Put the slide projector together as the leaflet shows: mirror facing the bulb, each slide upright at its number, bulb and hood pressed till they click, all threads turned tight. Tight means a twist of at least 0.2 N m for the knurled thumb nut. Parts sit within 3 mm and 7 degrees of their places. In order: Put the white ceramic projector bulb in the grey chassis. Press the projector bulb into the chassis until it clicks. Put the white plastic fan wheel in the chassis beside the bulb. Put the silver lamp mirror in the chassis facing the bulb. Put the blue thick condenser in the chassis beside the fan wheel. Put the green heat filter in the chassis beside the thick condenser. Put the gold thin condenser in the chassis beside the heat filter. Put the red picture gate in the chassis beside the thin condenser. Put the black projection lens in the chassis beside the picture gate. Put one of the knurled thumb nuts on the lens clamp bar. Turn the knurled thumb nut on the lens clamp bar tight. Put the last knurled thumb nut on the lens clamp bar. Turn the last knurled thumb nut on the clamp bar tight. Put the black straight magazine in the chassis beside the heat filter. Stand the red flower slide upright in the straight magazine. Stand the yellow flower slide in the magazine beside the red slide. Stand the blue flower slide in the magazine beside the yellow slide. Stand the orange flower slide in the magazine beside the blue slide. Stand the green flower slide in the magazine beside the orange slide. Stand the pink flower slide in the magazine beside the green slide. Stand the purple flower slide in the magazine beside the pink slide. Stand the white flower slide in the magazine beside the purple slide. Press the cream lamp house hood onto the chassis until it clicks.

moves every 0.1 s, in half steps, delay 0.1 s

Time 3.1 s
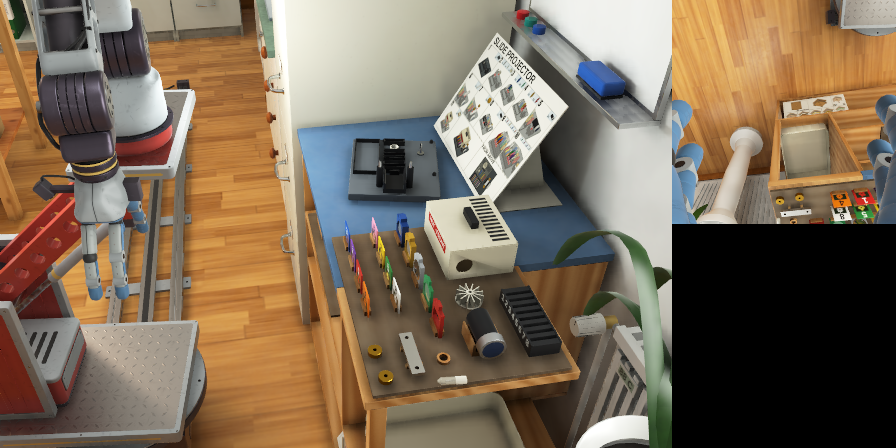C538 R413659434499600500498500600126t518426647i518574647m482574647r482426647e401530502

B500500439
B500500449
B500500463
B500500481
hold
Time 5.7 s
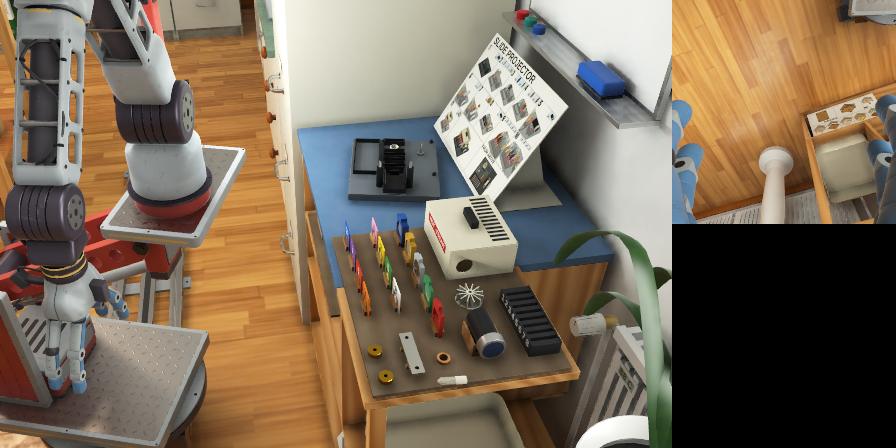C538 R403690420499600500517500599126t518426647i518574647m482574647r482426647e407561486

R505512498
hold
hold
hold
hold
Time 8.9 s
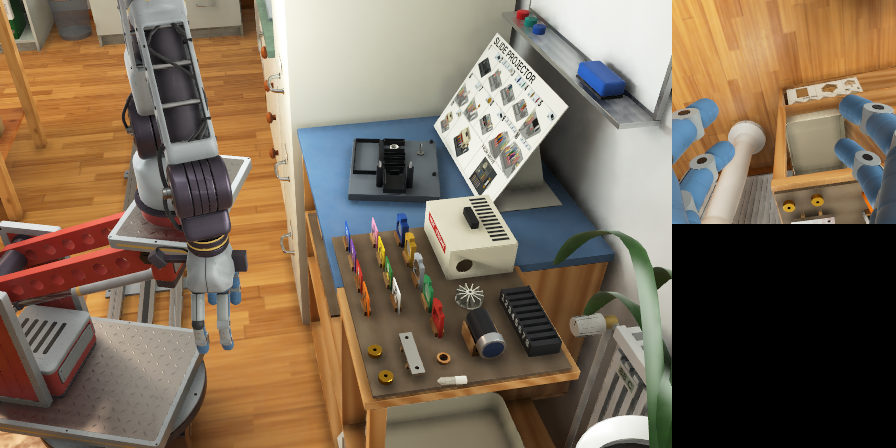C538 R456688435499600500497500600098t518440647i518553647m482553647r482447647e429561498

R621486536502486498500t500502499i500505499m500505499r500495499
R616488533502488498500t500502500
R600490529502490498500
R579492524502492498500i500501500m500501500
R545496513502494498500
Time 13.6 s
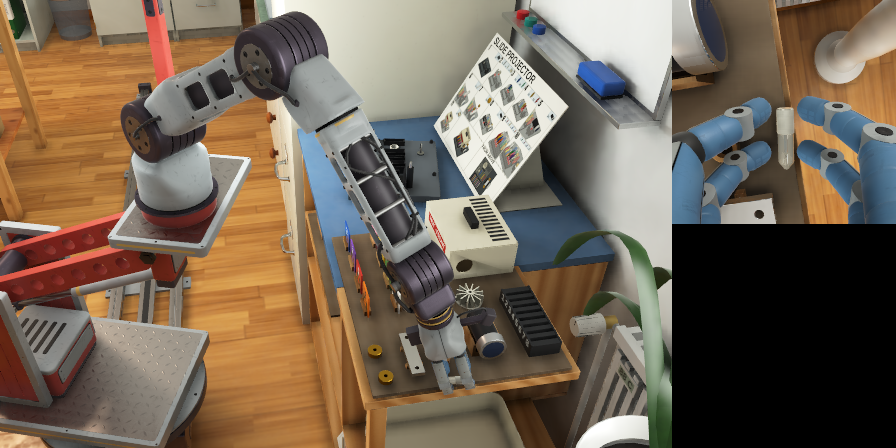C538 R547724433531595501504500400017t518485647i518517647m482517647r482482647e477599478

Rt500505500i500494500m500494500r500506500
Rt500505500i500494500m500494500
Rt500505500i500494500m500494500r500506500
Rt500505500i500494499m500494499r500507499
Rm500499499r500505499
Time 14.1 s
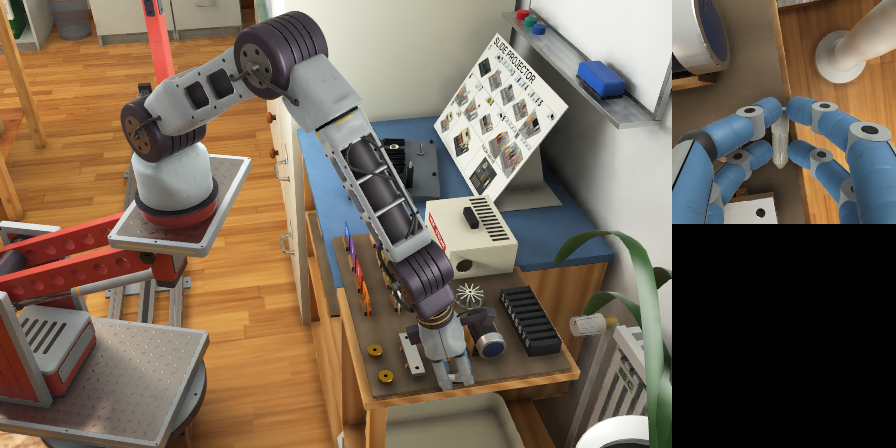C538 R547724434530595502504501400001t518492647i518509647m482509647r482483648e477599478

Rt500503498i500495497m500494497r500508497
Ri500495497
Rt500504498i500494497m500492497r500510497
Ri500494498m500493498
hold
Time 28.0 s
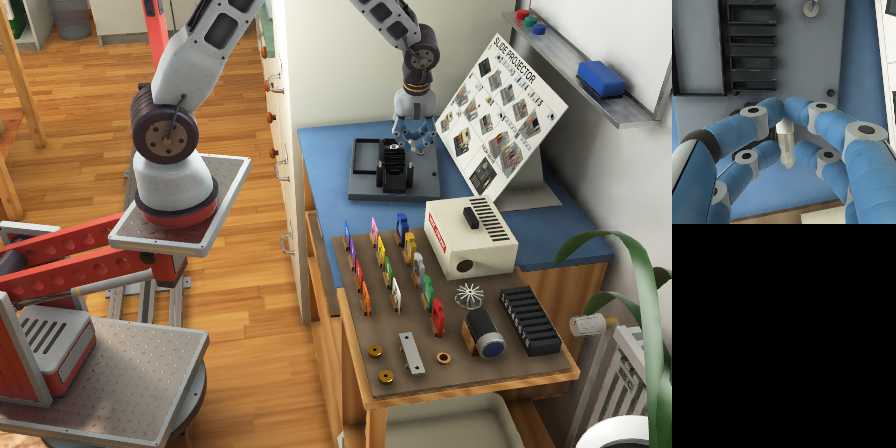C538 R542698583500598518600500499000t518494646i518507647m482515647r482490647e473574554

R537496385482482499500
R536502393482484499500
R532510406484486498500
R521522436488490498500
R511532468494494499500
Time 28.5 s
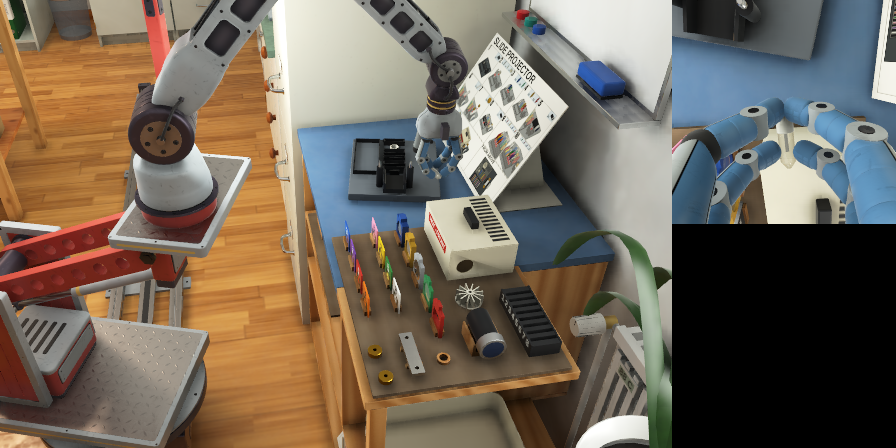C538 R551698554500600503599500515000t518494646i518507647m482515647r482490647e478576544

R503526491
R502512498
hold
R500500500
hold
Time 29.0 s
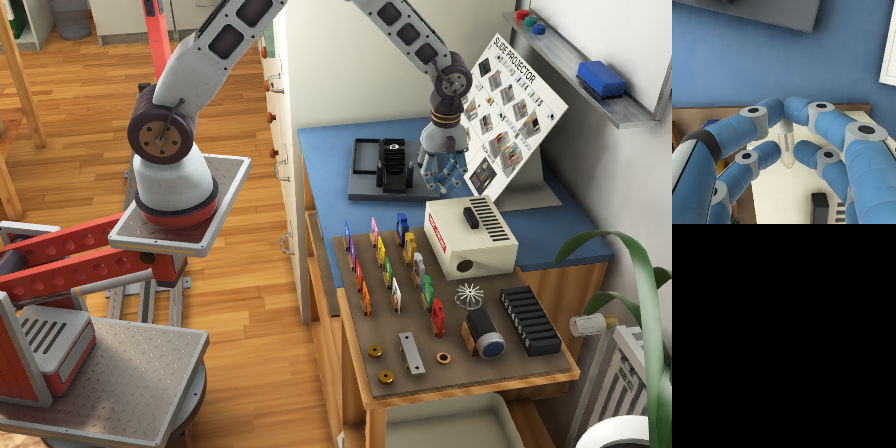C538 R552703549500600500599500517000t518494646i518507647m482515647r482490647e481579543

R500510500
R500522498498498500500
R500530498
R498530500
R498530500
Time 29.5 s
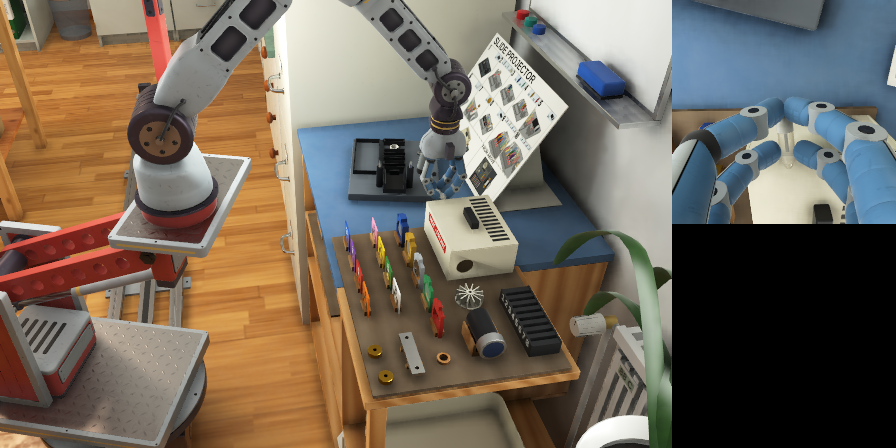C538 R552708549500600499598500518000t518494646i518507647m482515647r482490647e483580543

R500528500
R502518500
R500508498
hold
R500500500
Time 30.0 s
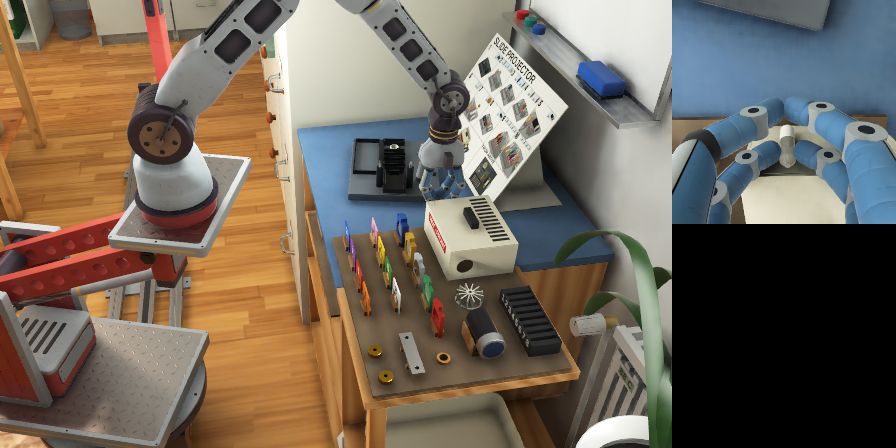C538 R552713549500600500598500518000t518494646i518507647m482515647r482490647e486583544

hold
R499492506
R497478519
R497458521
R498440512
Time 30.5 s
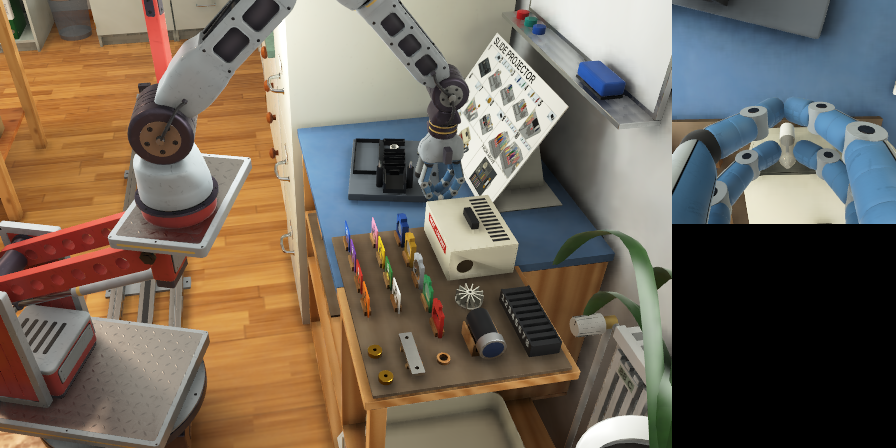C538 R552710551500600499598500518000t518494646i518507647m482515647r482490647e485582544

R496428513
R492424529
R485440561500498500500
R475468599500494500500
R467492625500494500500
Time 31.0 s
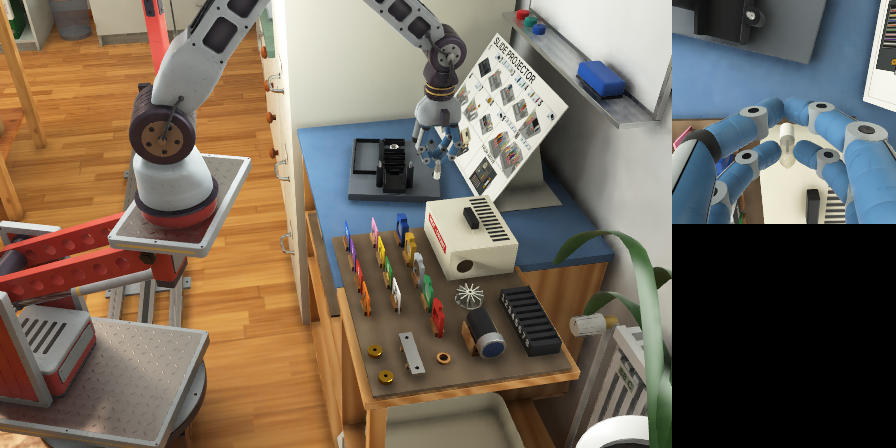C538 R549692562501600499598500519000t518494646i518507647m482515647r482490647e475574547

R463500631500494500500
R464500633500494500500
R464502633500494502500
R464502633500494502500
R464502633500494500500
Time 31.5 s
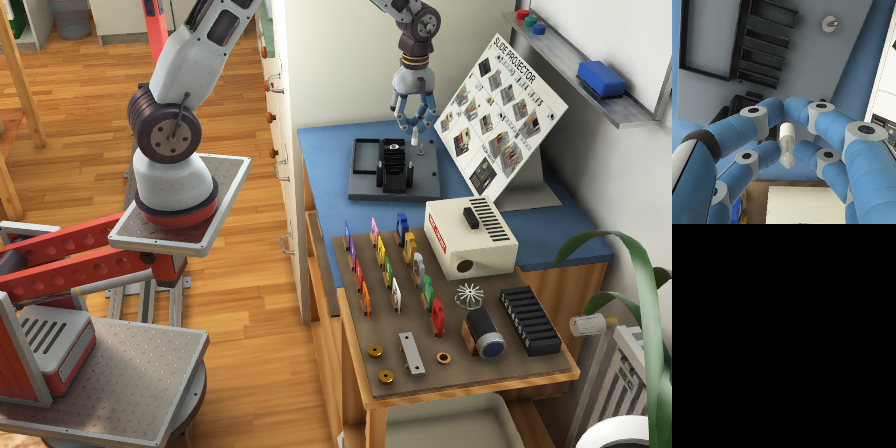C538 R540692597500600498597500525000t518494646i518507647m482515647r482490647e470574563

R466514621500494500500
R474540597500494500500
R485558563
R492568529
R497560507
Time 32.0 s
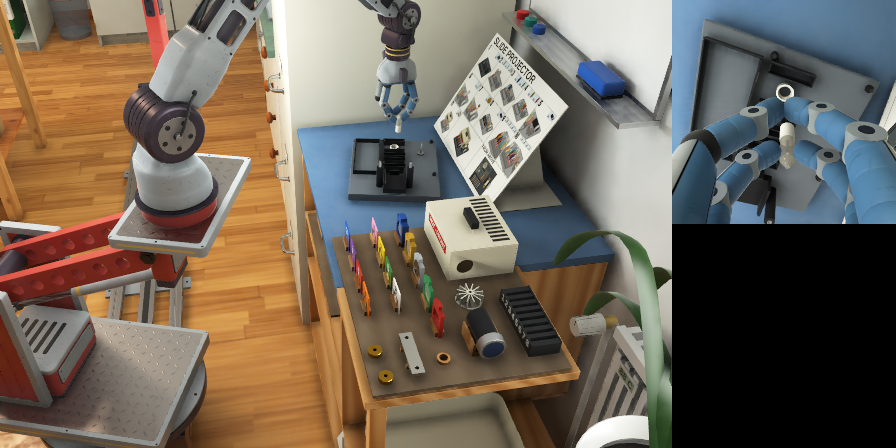C538 R533701623501600497596500529000t518494646i518507647m482515647r482490647e471581579

R500542500
R502524500
R500518498
R500510498
hold
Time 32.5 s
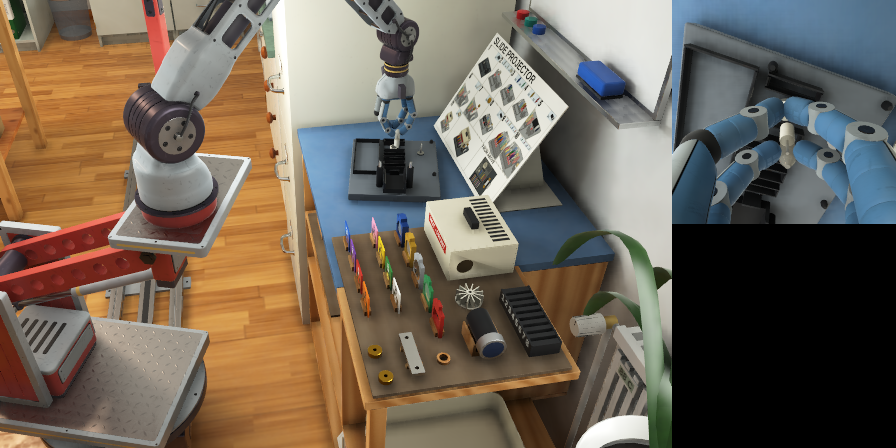C538 R533711623501600498596500529000t518494646i518507647m482515647r482490647e474586583

R500500500
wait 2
R497504509496494499500
R492506515491488497500
R491508520489486496500
R491506518489488496500
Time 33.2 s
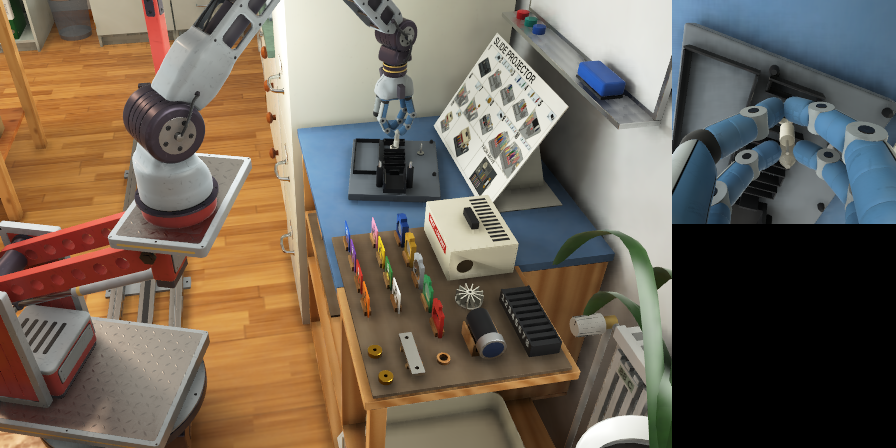C538 R532711624502600495594500533000t518494646i518507647m482515647r482490647e474587584

R494504511493492497500
hold
hold
hold
R500504498
R500508498
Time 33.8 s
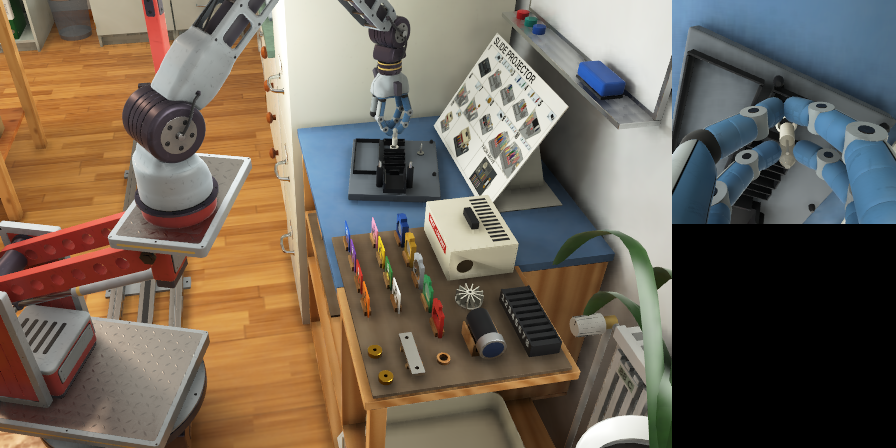C538 R531712627504599490592500539000t518494646i518507647m482515647r482490647e473588588

R500510498
R500508500
R500508500
R500508500
R500506500
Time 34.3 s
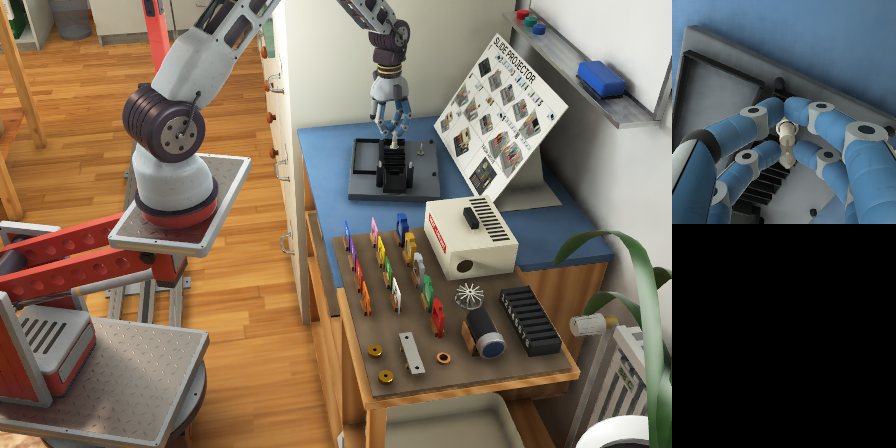C538 R531715626504599490592500539000t518494646i518507647m482515647r482490647e474589588

hold
hold
hold
Rt500499500i500500499m500498499r500501499
Rt500493500i500506500m500501500r500496500
Rt500489500i500510500m500503500r500493500
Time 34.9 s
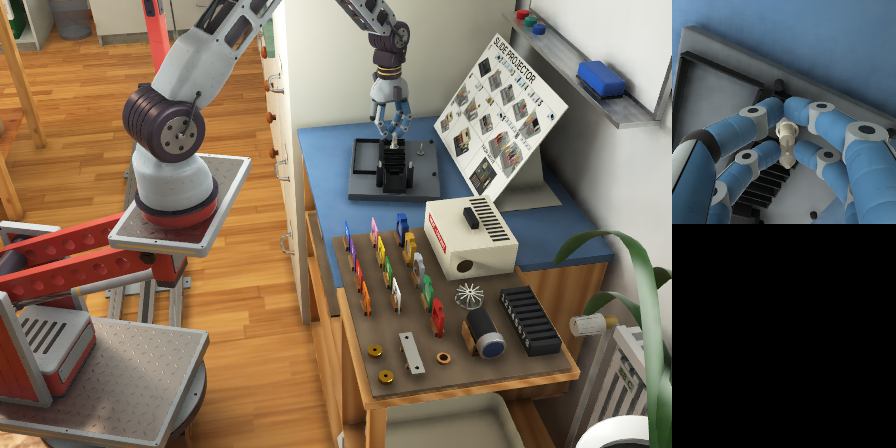C538 R531715626504599490592500539000t518493647i518508646m482515647r482489647e474590588

Rt500490500i500510500m500504500r500493500
Rm500503500
Ri500503500
hold
R500498500
R502488500
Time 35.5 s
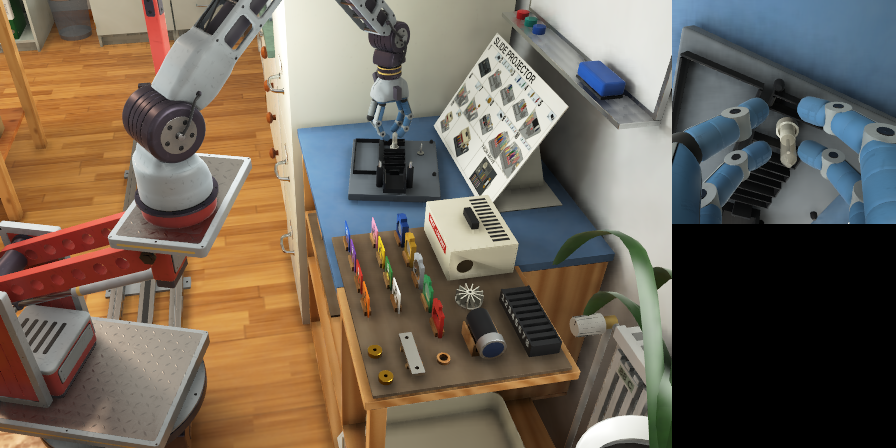C538 R531715626504599490592500539020t518482647i518518646m482518647r482482647e474589588

R504476497
R506470497
R506472497
R502484500
R500496500
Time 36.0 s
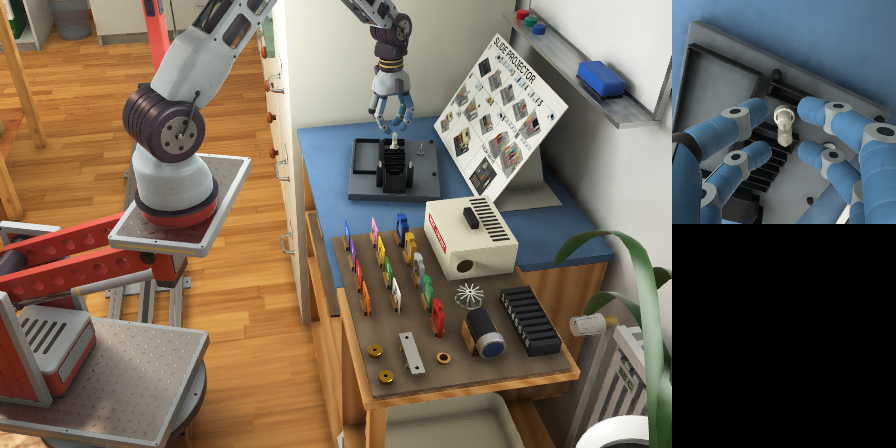C538 R532709626505599490592500539020t518482647i518518646m482518647r482482647e472587586

hold
hold
R500500500t500503500i500497500m500497500r500504500
Rt500505500i500496500m500495500r500506500
Ri500496500m500495500
Rt500505500i500496500m500495500r500506500
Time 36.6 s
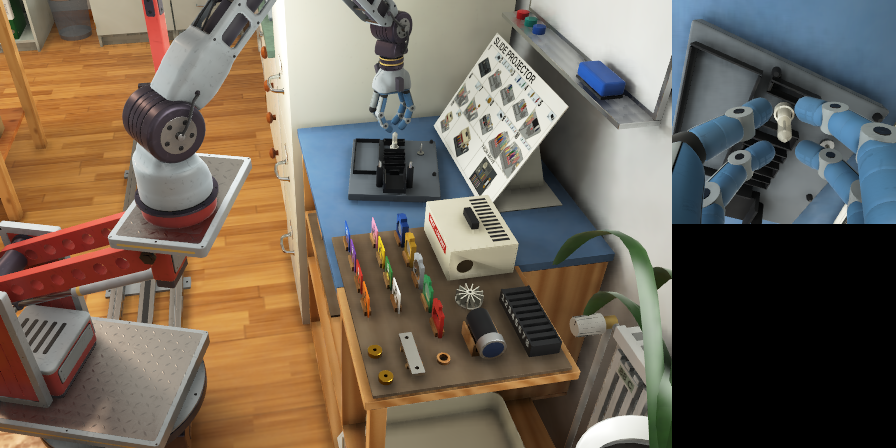C538 R532709626504599490592500539014t518486647i518515646m482515647r482486647e472587586

Rt500505500i500496500m500495500r500506500
Rt500505500i500496500m500495500r500506500
Rt500505500i500496500m500495500r500506500
Rt500505500i500496500m500495500
R500502500i500495500m500495500
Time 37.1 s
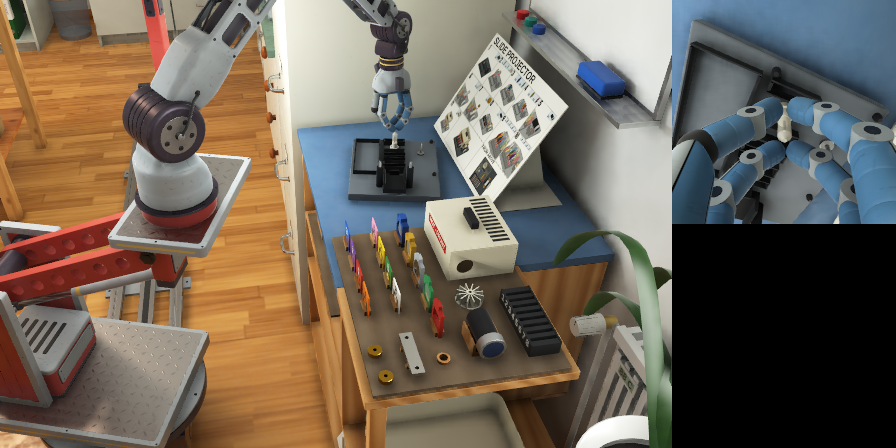C538 R532709626504599490592500539001t518493647i518510646m482508647r482494647e472587586

R500506500i500495500r500502499
R500510500t500504498i500494498m500493497r500508497
R500512500t500508496i500490495m500488494r500513494
R500512500t500505498i500495497m500494497r500507497
R500512500r500507497
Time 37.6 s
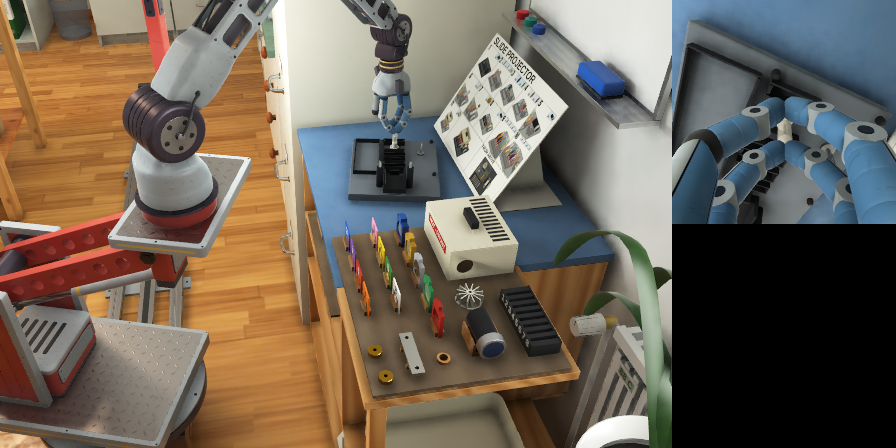C538 R532711626505599490592499539000t518495646i518507647m482506647r482495647e473588587

R500516500
R500518498i500495498m500495498r500506498
R500518498t500503499m500495498
Rt500503498i500495498m500496498r500505498
R500518498
Ri500496498
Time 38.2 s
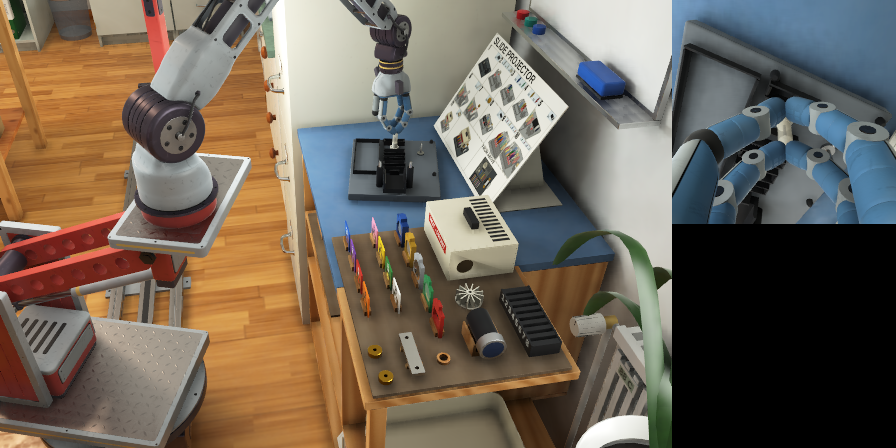C538 R532711626505599490592499539000t518495646i518508646m482507646r482495646e473588587

Rm500496499
R500508498t500503499r500504499
R500492498m500497499
R500476498
R500464500r500502498
R500470500r500501498
Rm500498498
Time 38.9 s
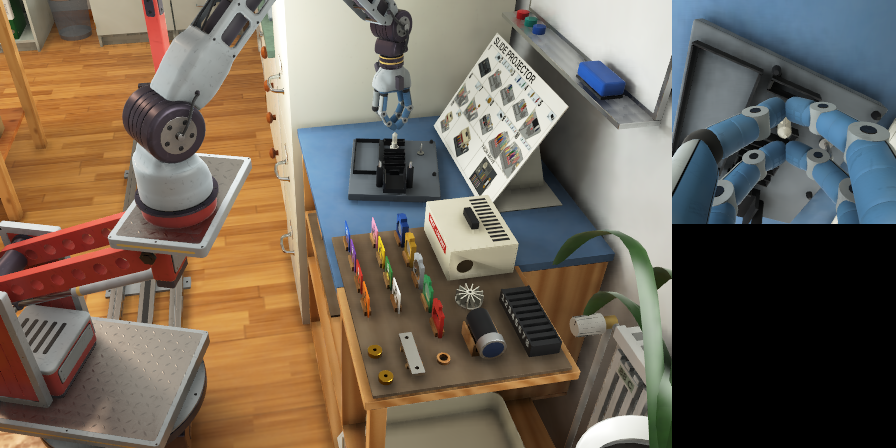C538 R532707626505599490592500539000t518495646i518508646m482507646r482495646e472586586

hold
R500500502m500498499
Rt500502498
R501490494t500499499i500499499m500501500r500499500
R505474479500502500500t500488500i500510500m500512501r500488501
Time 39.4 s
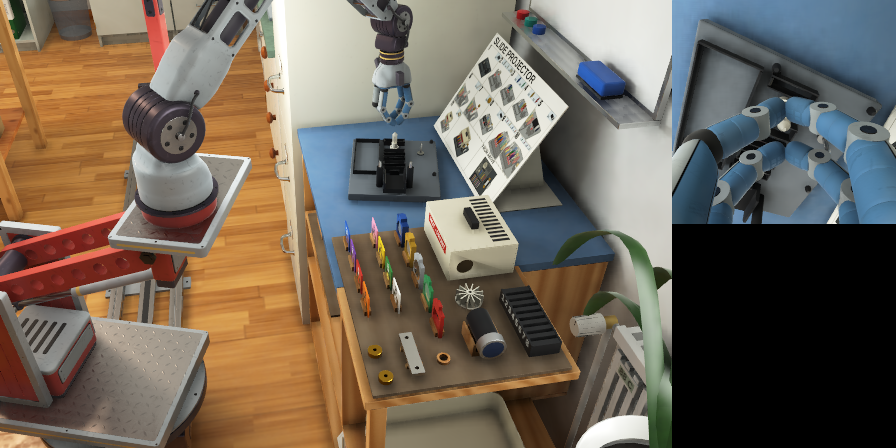C538 R532705626504599490592500539000t518495646i518508646m482507645r482494645e471585585

R511468450500506500500t500477501i500521501m500524502r500475502
R519478412502508502500t500475501i500524501m500525501r500474501
R525488385502510502500t500484500i500517500r500482500
R527492372502512502500i500508500m500507500
R526494368502514500500m500502500r500498500
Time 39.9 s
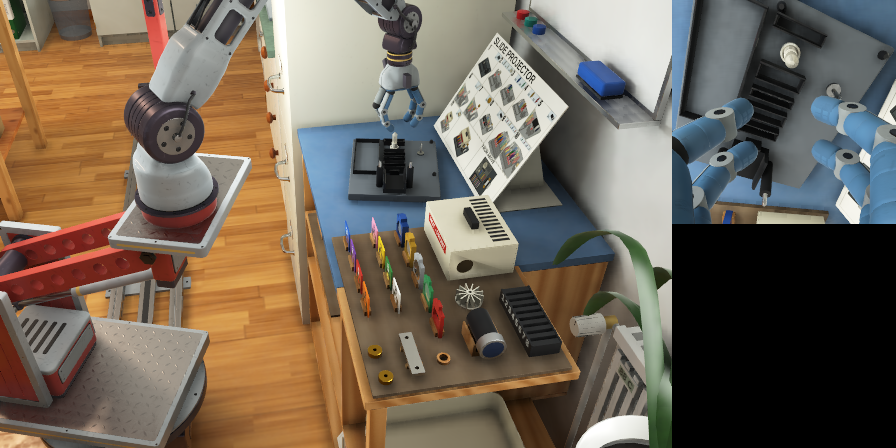C538 R536699608503600492594500534045t518469647i518530647m482532647r482469647e471579574

R528494366502514500500
R528494368502512502500m500499500r500501500
R528494368502512502500t500501500
R528494368500512500500r500501500
R528494368500512500500i500499500m500499500r500501500
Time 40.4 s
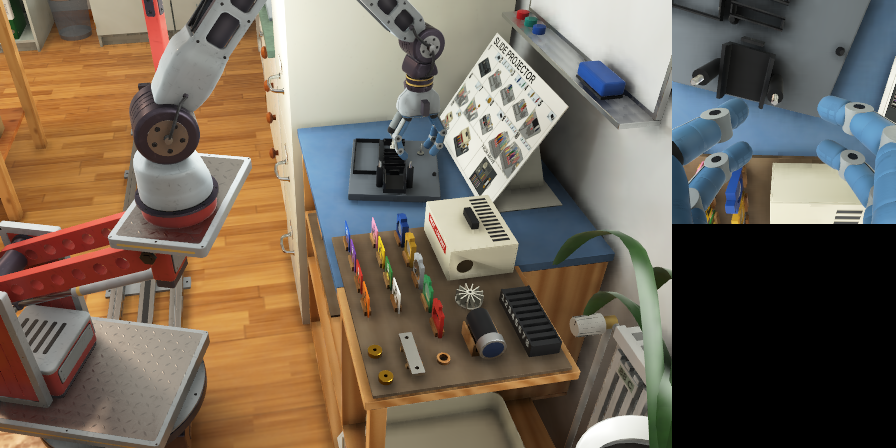C538 R544698569501600495598500521049t518468647i518532647m482533647r482467647e473574552

R528494368502514500500m500499500r500502500
R528494368502514500500
R526494368500512500500m500499500r500501500
R528494368500512500500
R528494368502512500500
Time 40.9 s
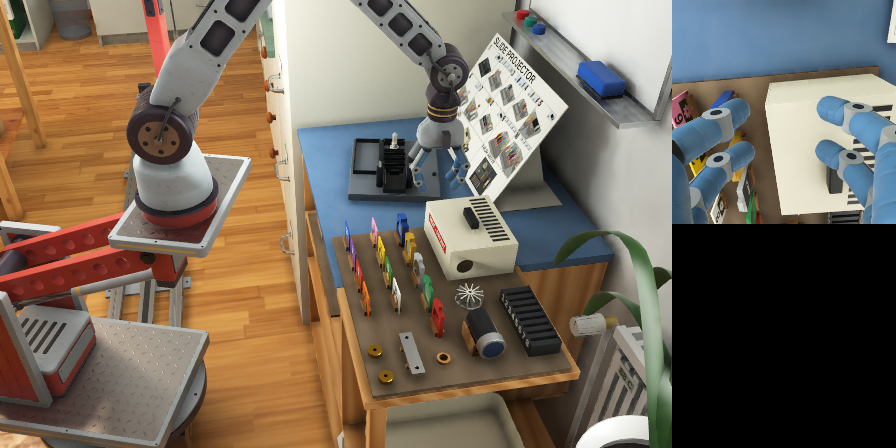C538 R550696537501600496599500510047t518468647i518532647m482532647r482468647e476574538

R528494368502514500500
R526494368502514500500
R528494368502512500500
R526504377502512500500
R523520389500510500500
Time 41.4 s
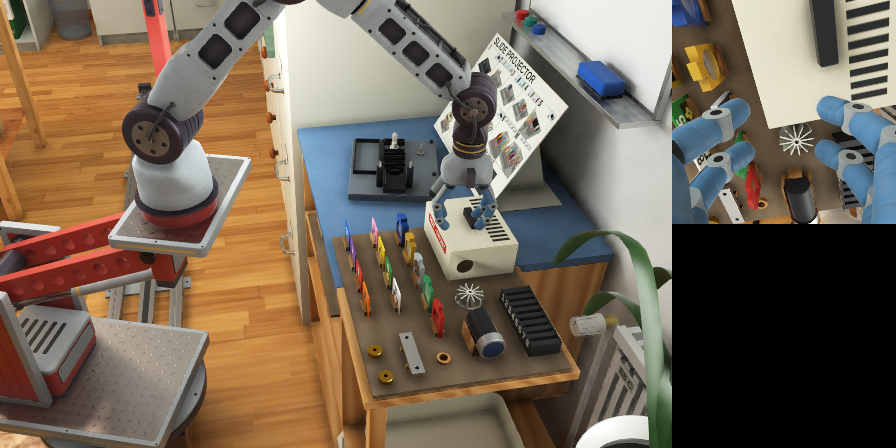C538 R558694498500600499600500497047t518468647i518532647m482532647r482468647e482581517

R518542416500508500500
R509562456
R504566485
R502560498
R500540500
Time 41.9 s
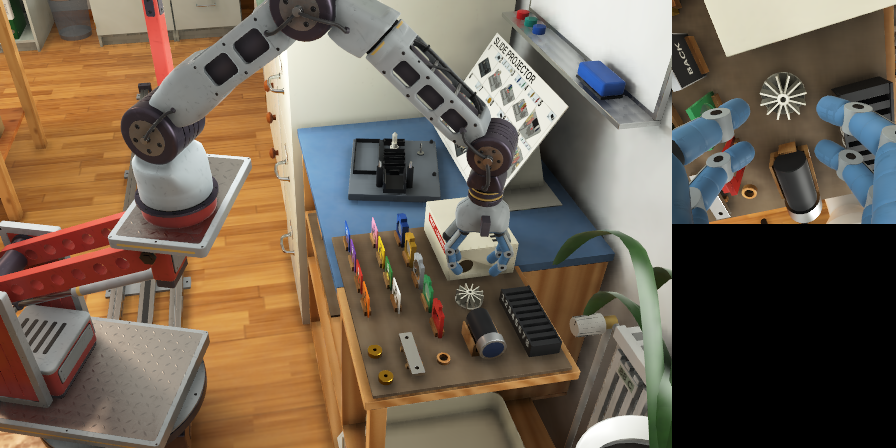C538 R561706484500600500600500492047t518468647i518532647m482532647r482468647e488590510

R498518500
hold
R500500500
hold
R500510502500502500500
R498528502
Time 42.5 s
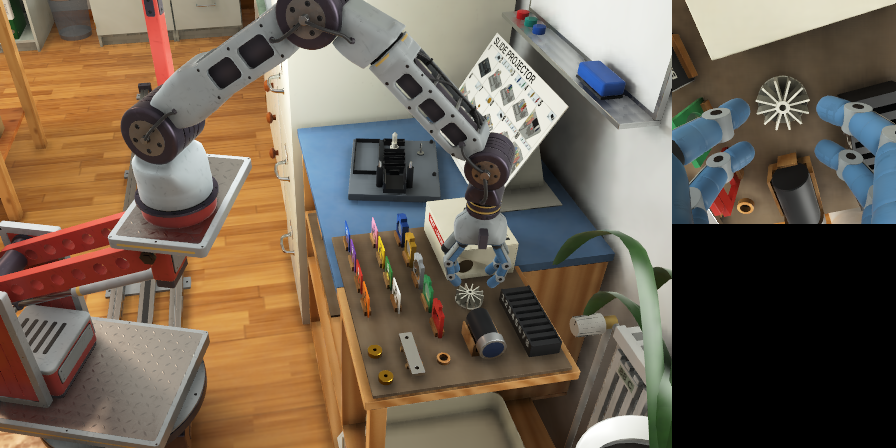C538 R561712483500600500600500492047t518468647i518531647m482532647r482468647e490593509

R498542502
R500544500
R500540500
R500532500
R500520500
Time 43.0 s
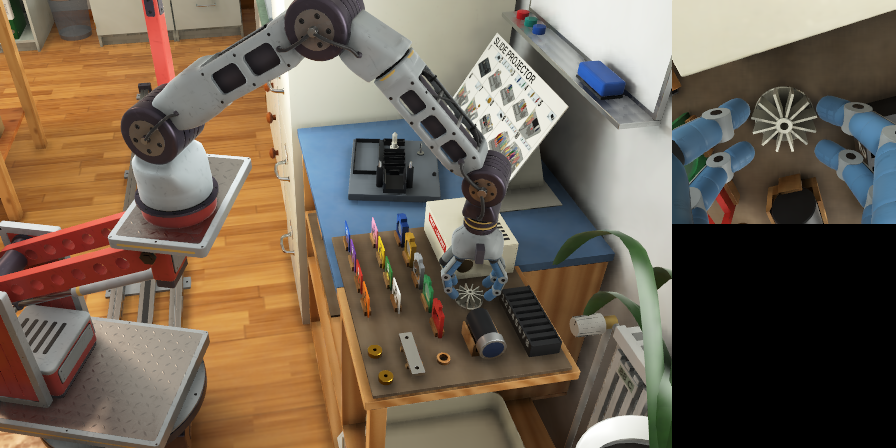C538 R561721484500600500600500492047t518468647i518531647m482532647r482468647e493597508

R500510500
hold
hold
Rt500503500i500496500m500496500r500504500
Rt500505500i500494500m500494500r500505500
Rt500505500i500494500r500505500
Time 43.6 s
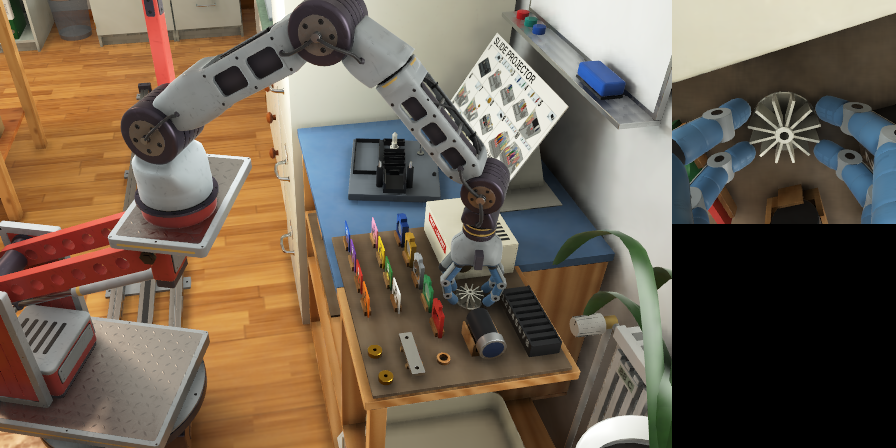C538 R561724484500600500600500492044t518470647i518530647m482530647r482470647e494599508

Rt500505500i500494500m500494500r500505500
Rt500501499i500497499m500497499r500502499
Rt500504499i500492498m500493498r500507498
Rt500508498i500487496m500488496r500512497
Rt500510497i500487496m500487496r500514496
hold
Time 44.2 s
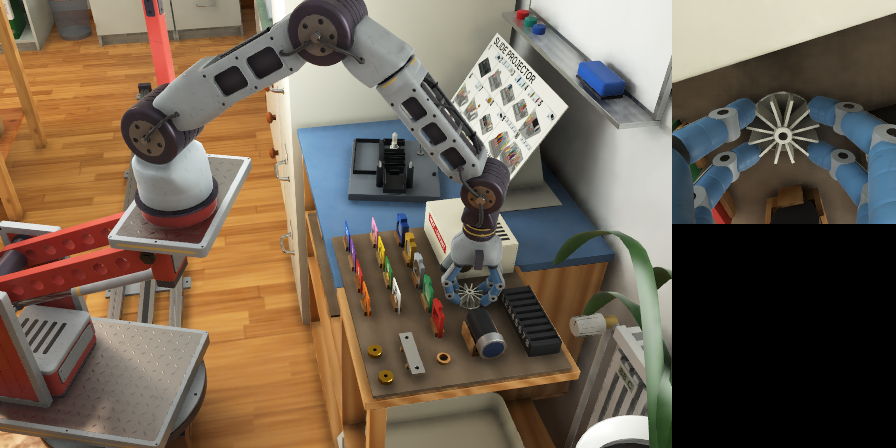C538 R561724484500600500600500492035t518474646i518525647m482525646r482474646e494599508

hold
R500476500
R500450500
R500432500
R500430500
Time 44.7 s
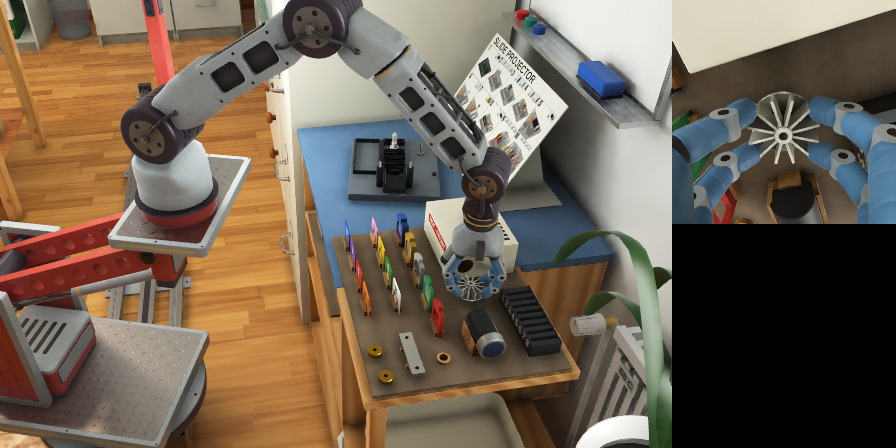C538 R561717484500600500600500492035t518474646i518525646m482525646r482474646e492596508

R500428500
R500430502
R500428502
R499428508
R498436537
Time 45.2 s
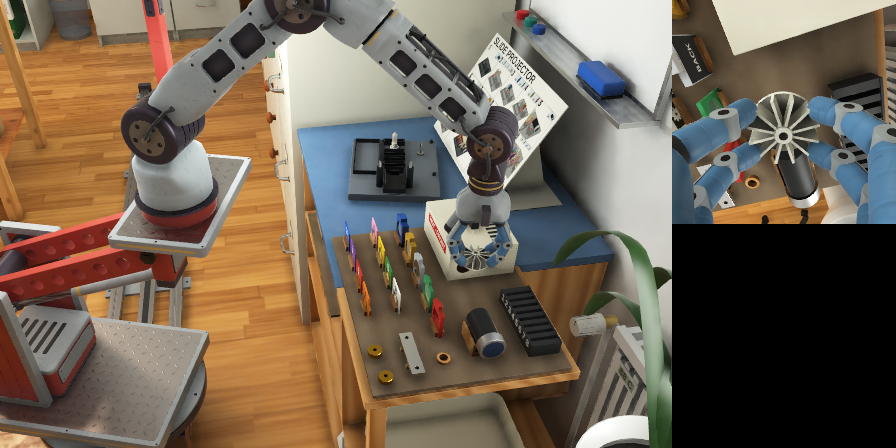C538 R561698484500600500600500491035t518474646i518525646m482525646r482474646e485587511

R495450572
R492478604500498500500
R489502623500496500500
R488516633500496502500
R490516633
